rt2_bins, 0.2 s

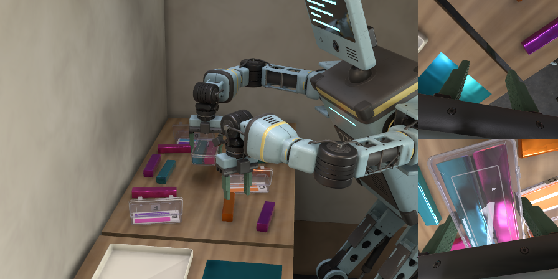R 516 -314 118, 0 -1 -100, -92 39 0, 87. L 546 115 159, -1 1 -100, -99 -17 1, 55. Base. Camera 1060 1621 950, -26 -89 -37, -96 28 0

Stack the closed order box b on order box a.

0 110 99 144 128 128 128 61 128 128 128 128 128 128 128 128 128 128
